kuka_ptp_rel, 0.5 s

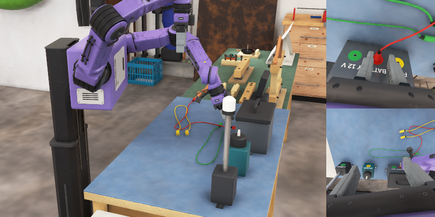R joints 155 37 63 98 96 126 -171, 396 -151 1278, 0 0 -100, 0 100 0, 94. L joints 103 13 65 85 -82 -66 84, 596 -15 937, 43 -9 -90, 21 98 0, 31. Torso joints 765. Base. Camera 496 -1659 1610, -10 93 -36, 99 11 0

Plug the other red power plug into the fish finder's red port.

R: PTP_REL {A1 0.00, A2 0.11, A3 -0.06, A4 0.03, A5 -0.04, A6 -0.01, A7 -0.08}
L: PTP_REL {A1 9.23, A2 13.17, A3 -8.46, A4 18.40, A5 -0.96, A6 -6.84, A7 28.10}
